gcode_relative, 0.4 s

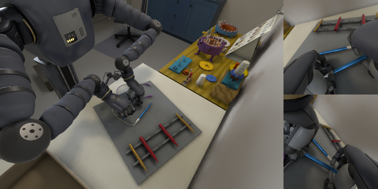R 424 -87 28, 30 -6 -95, 95 13 29, 7, tips 17 31 105, 18 61 107, 7 45 64, -10 42 57, -22 41 51. L 415 1 5, 0 -34 -94, -99 -12 4, 0, tips 18 -38 106, 19 -54 108, 7 -45 62, -10 -43 56, -22 -42 51. Base. Camera 608 -390 603, -24 60 -76, 89 44 7

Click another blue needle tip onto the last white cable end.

T1 G91 G1 X11.5 Y-26.9 Z60.0 A-0.2 B0.6 C6.3 S8.6
T1 M100 (thumb) 0.5 1.4 0.1
T1 M100 (middle) 0.0 -0.6 6.7
T1 M100 (ring) 0.1 -0.7 4.9
T1 M100 (little) 0.6 -1.3 4.9
T2 G91 G1 X0.1 Y0.9 Z-1.0 A6.2 B0.1 C0.0 S0.4
